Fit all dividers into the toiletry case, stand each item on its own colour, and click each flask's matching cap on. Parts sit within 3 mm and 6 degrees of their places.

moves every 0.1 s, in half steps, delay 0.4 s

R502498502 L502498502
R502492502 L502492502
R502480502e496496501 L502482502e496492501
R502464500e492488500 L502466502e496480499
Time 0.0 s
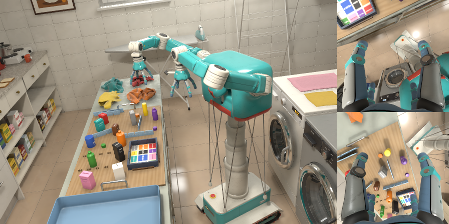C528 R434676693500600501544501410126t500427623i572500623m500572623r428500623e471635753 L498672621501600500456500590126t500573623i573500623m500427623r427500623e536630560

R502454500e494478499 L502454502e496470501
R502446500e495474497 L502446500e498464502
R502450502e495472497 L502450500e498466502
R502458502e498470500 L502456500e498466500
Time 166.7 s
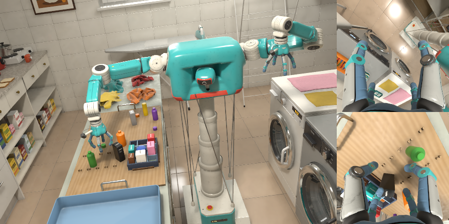C528 R380711571500600500491500600073t500454624i537500623m500540624r463500623e387641641 L617643594499600501400499496126t500573623i573500623m500427623r427500623e670623630

R486506503t500513499i496500499m500493499r504500499
R496500501t500503499i495500498m500494498r505500498
Rt500505498i489500496m500488496r512500496
Rt500503500i501500500m500499500r499500500
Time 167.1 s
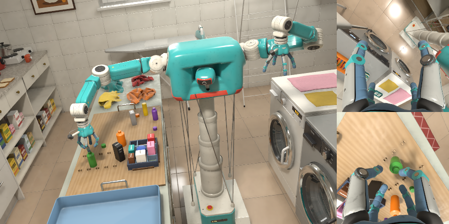C528 R366712573500600500489500599045t500467624i524500624m500526624r476500623e387643641 L617643594499600501400499496126t500573623i573500623m500427623r427500623e670623630

Rt500505499i496500499m500496498r504500499
Rt500501501i505500502m500504502r495500502
Rt500501500i498500500m500498500r502500500
Rt500500501i504500502m500504502r496500502
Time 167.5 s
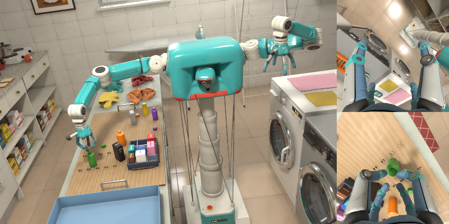C528 R365713573500600500489500599027t500476622i516500621m500517621r484500621e387643640 L617643594499600501400499496126t500573623i573500623m500427623r427500623e670623630

Rt500502499i497500499m500498499r503500499
Rt500501501i503500501m500503501r497500501
R500500502
R500514500
R500532498502498500500t500503500i498500500m500498500r502500500
R500536498t500506500i496500500m500495500r504500500
R500530500i496500500r504500500
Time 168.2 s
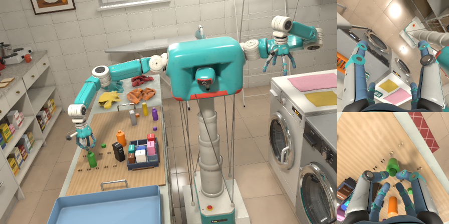C528 R365713573500600500489500599026t500480623i519500622m500519622r482500622e387643640 L617643594499600501400500496126t500573623i573500623m500427623r427500623e670623630

R500516502t500505500i496500500m500495500r504500500
R500504502t500505500i495500500m500495500r505500500
Rt500506500m500499500
Rt500500499i495500500r501500500
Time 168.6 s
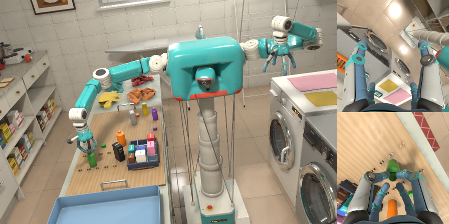C528 R365720572500600501489499599020t500484623i518500623m500517623r482500623e388648639 L617643594499600501400500496126t500573623i573500623m500427623r427500623e670623630

R500498502t500504497i496500498m500494497r504500498
R500476502t500508496i491500495m500488495r510500495
R502446502t500511495i487500492m500485492r514500492
R514416499500498500500t500508496i490500494m500488494r512500494
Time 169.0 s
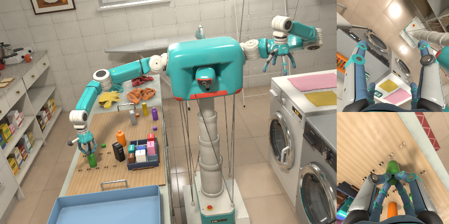C528 R365721572500600500489500599015t500487625i514500624m500516624r485500624e388648638 L617643594499600501400499496126t500573623i573500623m500427623r427500623e670623630

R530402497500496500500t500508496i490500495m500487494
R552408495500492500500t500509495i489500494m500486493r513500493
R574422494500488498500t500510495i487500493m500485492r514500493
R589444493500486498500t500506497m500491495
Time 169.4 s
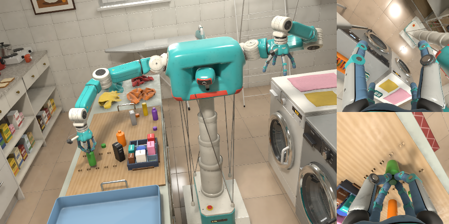C528 R366714573500600501488499599013t500488623i513500623m500514623r486500623e387643640 L617643594500600501400500496126t500573623i573500623m500427623r427500623e670623630

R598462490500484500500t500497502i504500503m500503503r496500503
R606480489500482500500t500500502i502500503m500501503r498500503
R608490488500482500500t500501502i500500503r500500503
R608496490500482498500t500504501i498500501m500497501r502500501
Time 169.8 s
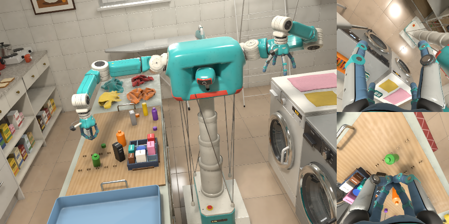C528 R379696571500600500481500598000t500493621i507500620m500507620r493500620e387633643 L617643594500600501400500496126t500573623i573500623m500427623r427500623e670623630

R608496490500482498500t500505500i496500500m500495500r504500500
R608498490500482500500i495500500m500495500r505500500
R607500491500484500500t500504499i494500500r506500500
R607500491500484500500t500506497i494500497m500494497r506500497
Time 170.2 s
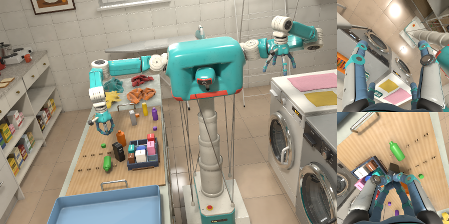C528 R402692568499600500468500595003t500492624i509500623m500509623r491500623e388635639 L617643594500600501400500496126t500573623i573500623m500427623r427500623e670623630

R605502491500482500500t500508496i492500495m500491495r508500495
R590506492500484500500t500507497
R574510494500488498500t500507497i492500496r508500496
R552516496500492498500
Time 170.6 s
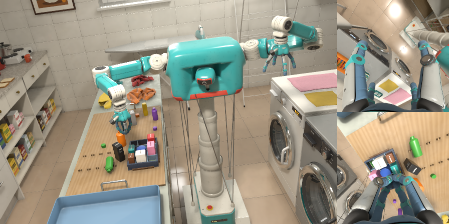C528 R426692566499600499456500590000t500493625i508500625m500507625r492500625e392643628 L617643594499600501400500496126t500573623i573500623m500427623r427500623e670623630

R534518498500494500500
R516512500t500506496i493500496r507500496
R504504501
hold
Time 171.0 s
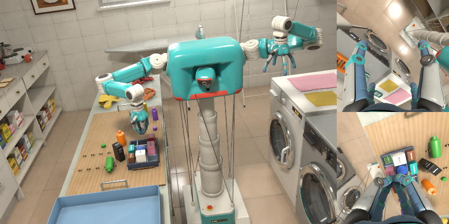C528 R444694564499600499447500585000t500494625i508500624m500506624r492500624e398649618 L617644594499600501400500496126t500573623i573500623m500427623r427500623e670623630

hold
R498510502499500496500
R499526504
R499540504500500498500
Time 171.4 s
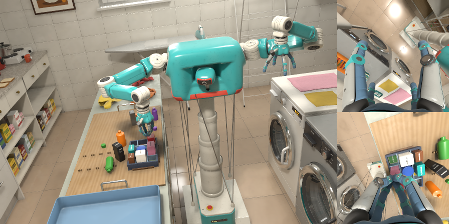C528 R447697564499600500445500584000t500494624i508500624m500506624r492500624e399650616 L617643594499600501400499496126t500573623i573500623m500427623r427500623e670623630

R500548502500500498500
R500544502
R498530502i494500497r506500497
R500514502
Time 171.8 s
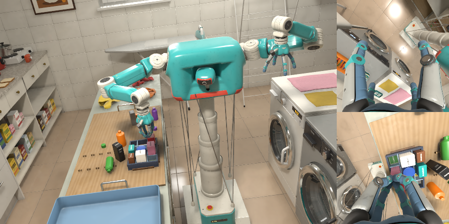C528 R447701564501600499445501584000t500494624i508500624m500506624r492500624e398653618 L617643594499600501400499496126t500573623i573500623m500427623r427500623e670623630

Rt500505497
hold
hold
Rt500502499i499500499m500496498r501500499
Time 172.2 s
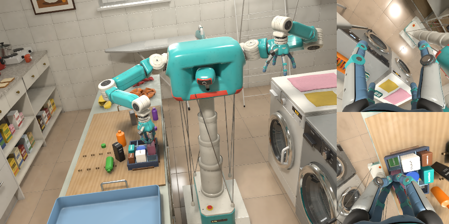C528 R447710564502600499445501584000t500494624i508500624m500506624r492500624e398656618 L617643594499600501400499496126t500573623i573500623m500427623r427500623e670623630

Rt500485504i520500506m500514504r480500506
Rt500462506i553500504m500535506r447500504
Rt500443501i576500490m500557502r424500490
Rt500455497i565500482m500554495r435500482
Rt500470493i540500480m500536493r461500481
Rt500485495m500518494r482500487
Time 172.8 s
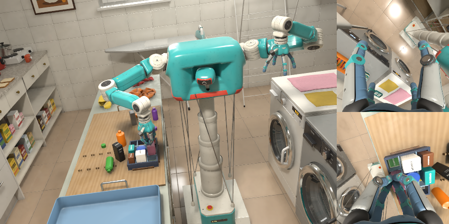C528 R448710564502600499445501584013t500486627i518500628m500512626r482500628e398656618 L617643594499600501400499496126t500573623i573500623m500427623r427500623e670623630

Ri508500493
hold
R488498501500494500500t500511500i506500495m500492500r494500495
R469498499498484500500t500513500m500488500r494500495
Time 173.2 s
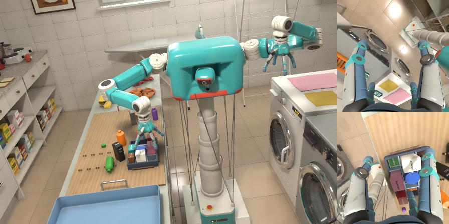C528 R448710564501600499445501584124t500432625i589500615m500568625r412500615e398656618 L617643594499600501400499496126t500573623i573500623m500427623r427500623e670623630

R446496496498472500500t500511499m500489499
R425496492500460500500t500508499m500490499
R410498489500450500500t500506500m500489500
R401498489498446502500t500505500i501500499m500488500
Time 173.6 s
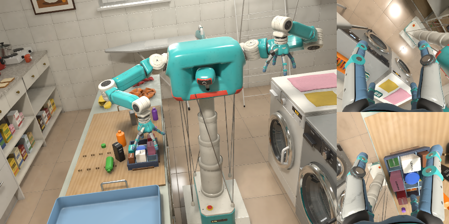C528 R446710564501600499442501582121t500433624i593500612m500567624r408500612e397655620 L617644594499600501400499496126t500573623i573500623m500427623r427500623e670623630

R400498492498446502500t500505500m500488500
R402498491500446500500t500506500m500488500
R401498489500444500500t500508500m500488500
R401496489498444502500t500508500m500488500
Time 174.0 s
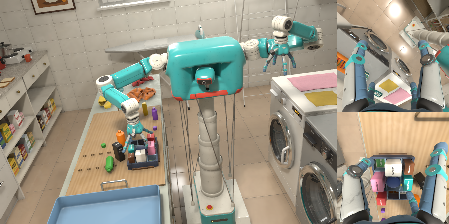C528 R428710562501600500420501559096t500444623i596500609m500554623r404500609e393650626 L617643594499600501400499496126t500573623i573500623m500427623r427500623e670623630

R408504492498448502500t500508500m500495500
R419516494500456502500t500507500m500495500
R441534495500468500500t500511500
R470550496500482500500t500503500i501500499m500493499r501500500
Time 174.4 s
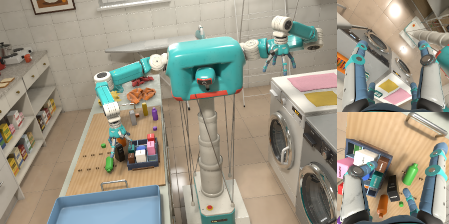C528 R407710560501600500403501522074t500452623i595500610m500539623r404500609e391647630 L617643594499600501400499496126t500573623i573500623m500427623r427500623e670623630

R490556500500492502500t500502500m500499500r500500499
R496546501t500502499m500498499r500500499
R498530502t500507498i500500499m500493498r501500501
Rt500501500i502500498m500499500r499500500
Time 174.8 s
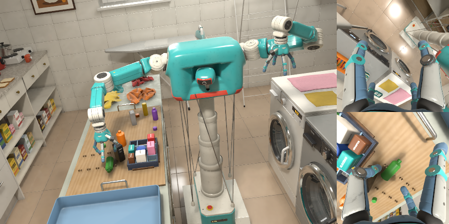C528 R391716558501600500400501494057t500463623i595500610m500533623r404500609e392651629 L617643594499600501400499496126t500573623i573500623m500427623r427500623e670623630

R502500502t500504500i501500499m500495499
Rt500500501i503500497m500505501
hold
Ri502500498
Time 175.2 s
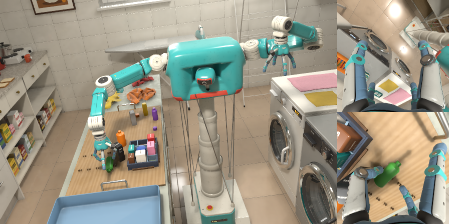C528 R390725558500600501400500492048t500467622i593500611m500528622r405500609e393655628 L617643594499600501400500496126t500573623i573500623m500427623r427500623e670623630

R498500502t500498500m500504500
R498516502i502500498m500503500
R500534502i502500498
R500542502i502500498
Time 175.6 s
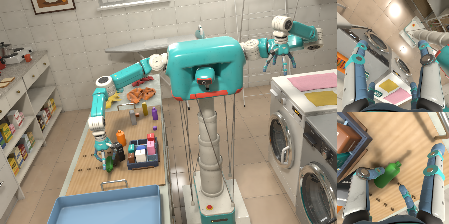C528 R391725558500600501400500492051t500467623i593500611m500531623r404500608e393655628 L617643594499600501400500496126t500573623i573500623m500427623r427500623e670623630

R500542502t500504500i504500496m500496500
R500536502t500505500
R500528502t500505500m500496500
R500516500t500505500m500496500
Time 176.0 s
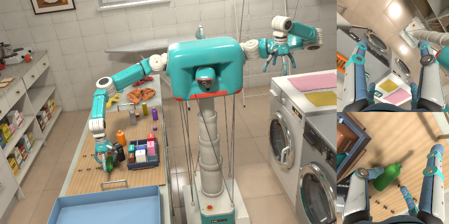C528 R391730558500600501400500492055t500466623i592500613m500534623r404500608e394658627 L617643594499600501400499496126t500573623i573500623m500427623r427500623e670623630

R500504500t500505500m500496500
Rt500505500m500496500
Rt500505500m500496500
Rt500505500m500496500
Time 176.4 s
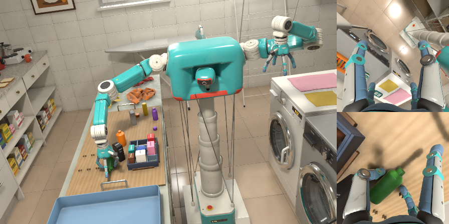C528 R391738558500600501400500492046t500471623i592500612m500530623r404500609e395662626 L617643594499600501400499496126t500573623i573500623m500427623r427500623e670623630

R498494502t500501500m500500501
R499486506t500501499i503500497m500498499r501500501
R500478510i503500498r502500501
R499474515t500503499m500496499r502500502
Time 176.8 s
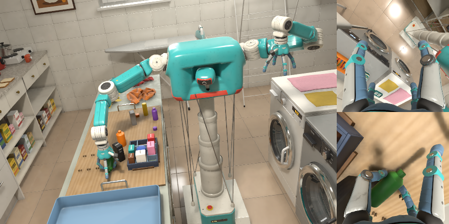C528 R391738558500600501400500492037t500476623i592500612m500527623r404500609e395662626 L617643594499600501400499496126t500573623i573500623m500427623r427500623e670623630

R497474515i502500498r502500501
R496476517r503500502
R491478516i499500501
R485480516i498500502
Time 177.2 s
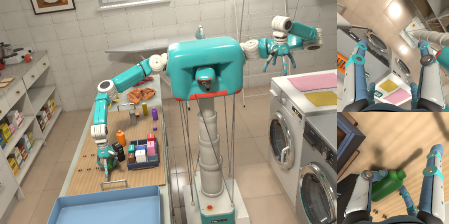C528 R391735559500600501400500492037t500476623i593500612m500526623r406500610e394659628 L617643594499600501400500496126t500573623i573500623m500427623r427500623e670623630

R481484515
R478488513i500500499
R476490512
R475490510
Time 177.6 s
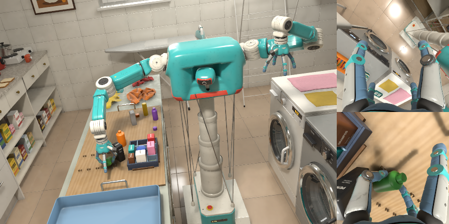C528 R389731563500600501400500492037t500476623i594500611m500526623r408500612e391655632 L617643594499600501400500496126t500573623i573500623m500427623r427500623e670623630

R476490512
R476490513
R477490515
R482492518
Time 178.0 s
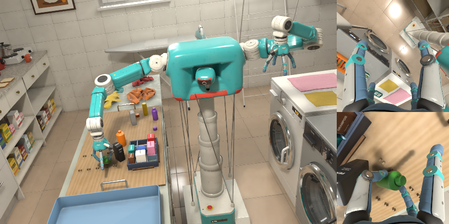C528 R384729565500600501400500492037t500476623i591500613m500526623r409500612e390653634 L617643594499600501400499496126t500573623i573500623m500427623r427500623e670623630

R484492522
R491494525
R496496528
R498498529500502500500
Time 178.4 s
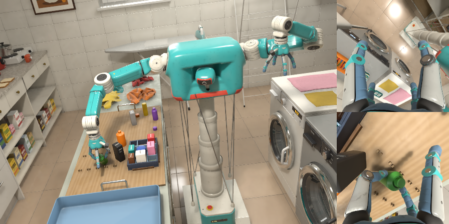C528 R379727568500600501400500492037t500476623i590500614m500526623r409500612e389651636 L617643594499600501400499496126t500573623i573500623m500427623r427500623e670623630

R498500529
R498502527
R497502525
R499500515
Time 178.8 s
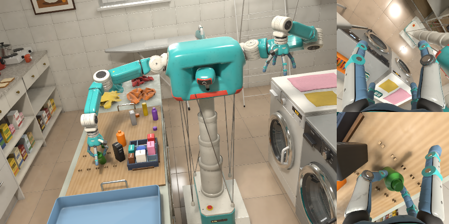C528 R378727573500600501400500492037t500476623i590500614m500526623r409500612e387648641 L617643594499600501400500496126t500573623i573500623m500427623r427500623e670623630

hold
R500500502
hold
hold
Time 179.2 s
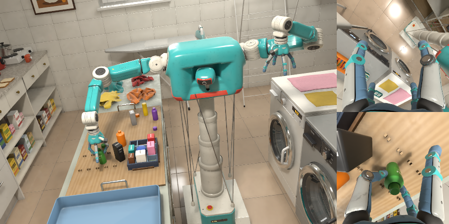C528 R377727579500600501400500493036t500476623i590500614m500526623r409500612e386645644 L617643594499600501400499496126t500573623i573500623m500427623r427500623e670623630

hold
Rt500501500i502500499m500498500
Rt500499500i501500500m500499500
Rt500498500m500502500
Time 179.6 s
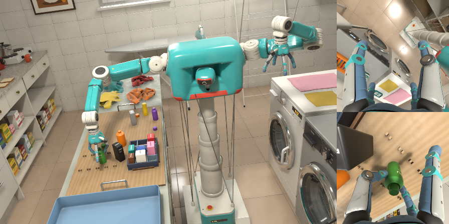C528 R377727579500600501400500493036t500476623i590500614m500526623r409500612e386645644 L617643594499600501400499496126t500573623i573500623m500427623r427500623e670623630

Rt500497500m500503500
Rt500497500m500505500
Rt500493500i502500498m500506500r499500499
Ri505500496r497500498
Ri506500495m500502500r496500497
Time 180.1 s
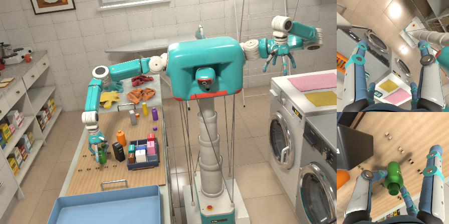C528 R377727579500600501400500493039t500474624i590500614m500527624r409500612e386645644 L617643594499600501400499496126t500573623i573500623m500427623r427500623e670623630

Ri506500495
hold
Ri503500497r499500499
Rr499500499
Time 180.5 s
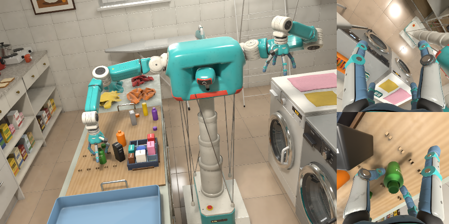C528 R377727579500600501400500493052t500468624i590500614m500533624r407500611e386645644 L617643594499600501400500496126t500573623i573500623m500427623r427500623e670623630

Ri503500498
Ri502500498
R500486500i503500498
R500468500
R500452502
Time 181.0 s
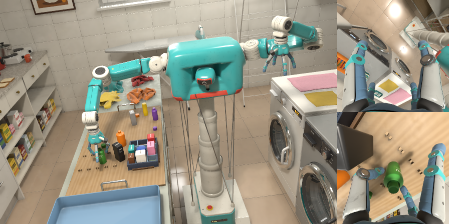C528 R377727579500600501400500493052t500467624i594500611m500533624r404500609e386645644 L617643594499600501400500496126t500573623i573500623m500427623r427500623e670623630

R500440502
R500442500
R500454500
R500472502
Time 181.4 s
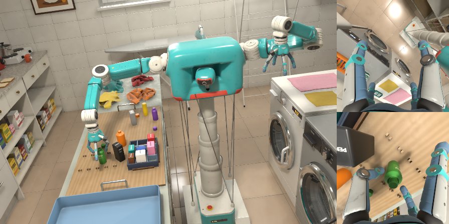C528 R377722579500600501400500493052t500467624i596500609m500533624r404500608e386642645 L617643594499600501400500496126t500573623i573500623m500427623r427500623e670623630

R500488502
hold
hold
hold
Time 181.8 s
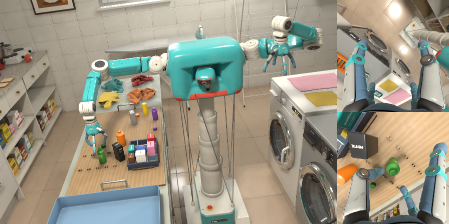C528 R377712579500600501400500493052t500467624i595500610m500533624r404500608e386636647 L617643594499600501400500496126t500573623i573500623m500427623r427500623e670623630

hold
Rt500498500i501500499m500502500r501500501
Rt500489502i495500503m500511502r506500505
Rt500477503i487500509m500526503r514500511
Rt500467500i481500511m500534500r520500513
Ri485500508m500529497r518500510
Rt500484496i492500503
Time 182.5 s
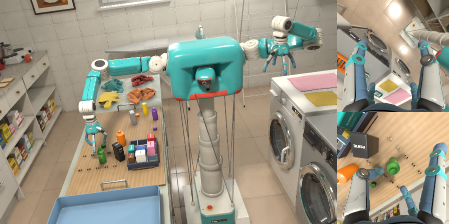C528 R377712579500600501400500493059t500463624i593500611m500536624r405500610e386636647 L617643594499600501400499496126t500573623i573500623m500427623r427500623e670623630

Rt500492498i498500500
Rt500496499i502500498
Ri503500497
R500496500500510500500t500511500i496500497m500492500r509500500
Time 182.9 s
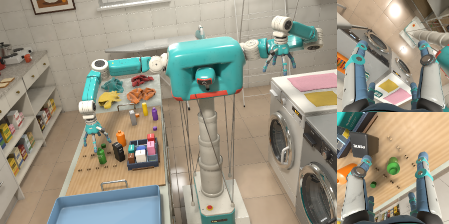C528 R377712579500600501400500493126t500431624i571500625m500570624r425500622e386636647 L617643594499600501400499496126t500573623i573500623m500427623r427500623e670623630

R500498500500530500500t500512500i491500497m500488500r513500500
R502498500500550500500t500511500i493500498m500489500r512500500
R502498500500566500500t500508499i492500498m500490499r511500499
R504500501500572500500t500506500i489500500m500490500r511500500
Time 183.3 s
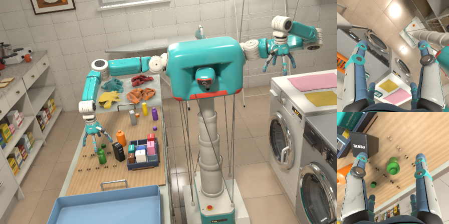C528 R377712579500600501400500496126t500430624i568500625m500570624r429500623e386636647 L617643594499600501400500496126t500573623i573500623m500427623r427500623e670623630

R504500499500572500500t500505500i488500500m500489500r512500500
R502502500500560500500t500505500i488500500m500489500r513500500
R500504500500542500500t500507500i488500500m500489500r512500500
R500502502500524500500t500508500i488500500m500489500r512500500
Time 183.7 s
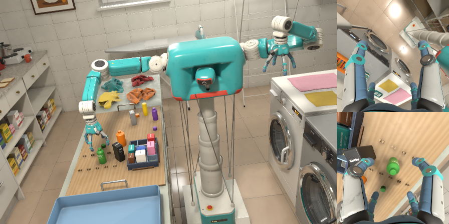C528 R378712578500600501408500540099t500444623i556500623m500556623r445500623e386636646 L617643594499600501400500496126t500573623i573500623m500427623r427500623e670623630

R500500502500510500500t500508500i488500500m500488500r512500500
Rt500508500i488500500m500488500r512500500
R500498500t500509500i488500500m500487500r512500500
Rt500512500i488500500m500487500r512500500
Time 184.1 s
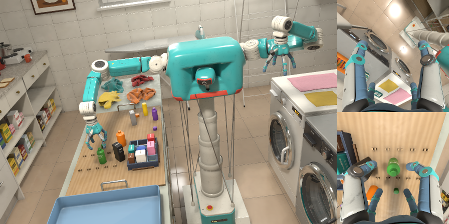C528 R378713578500600501427500568078t500451623i542500623m500543624r460500623e386637646 L617643594499600501400500496126t500573623i573500623m500427623r427500623e670623630

Rt500512500i492500500m500489500r505500500
Rt500513500i494500500r505500500
Rt500512500i496500500r504500500
Rt500502499i495500499m500495498r505500499
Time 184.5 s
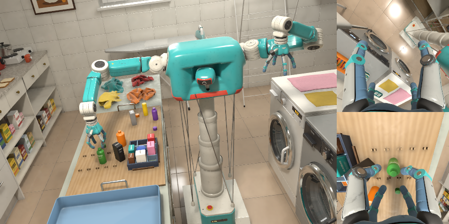C528 R378714578500600501428500569052t500463624i528500623m500528624r473500623e386637646 L617643594499600501400500496126t500573623i573500623m500427623r427500623e670623630

Rt500503500i498500500m500499500r502500500
Rt500504499i496500499m500496499r504500499
Rt500502500i501500500m500501500r499500500
Rt500502500i501500500r499500500
